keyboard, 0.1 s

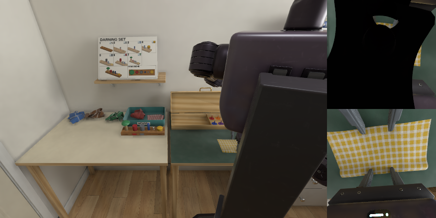R 471 669 681, 0 100 3, 100 0 -8, 49. L 479 659 792, -2 95 -30, -100 0 7, 48. Base. Camera 1482, -1 48 88, 100 2 0

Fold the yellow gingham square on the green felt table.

R> a1 s1 L> f1
